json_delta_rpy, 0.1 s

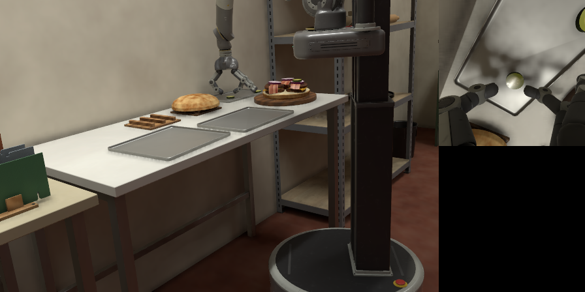R 491 -464 880, -1 0 -100, -100 2 1, 47, tips 0 -38 160, 30 124 157, 0 33 160, -30 125 156. Base. Camera 135 1706 1252, 18 -94 -28, -98 -17 -8

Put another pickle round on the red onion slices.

{"arm": {"position": {"x": -1.5, "y": -0.5, "z": 0.1}, "rotation": {"roll": -0.1, "pitch": -0.3, "yaw": -4.2}, "grip": 0.29, "thumb": {"thumb_x": 0.0, "thumb_y": 1.4, "thumb_z": -1.2}}}
